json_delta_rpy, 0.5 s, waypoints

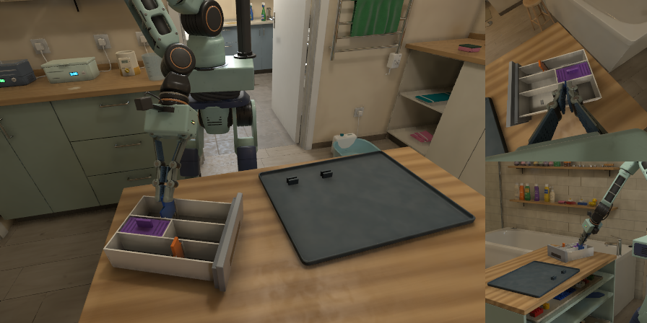R 580 -39 895, 61 -11 -78, -17 -99 0, 5. Base. Camera 984 144 1232, -83 -3 -55, -1 100 -5

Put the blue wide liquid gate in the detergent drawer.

{"arm": {"position": {"x": -0.1, "y": 0.0, "z": -12.7}, "grip": 0.00}}
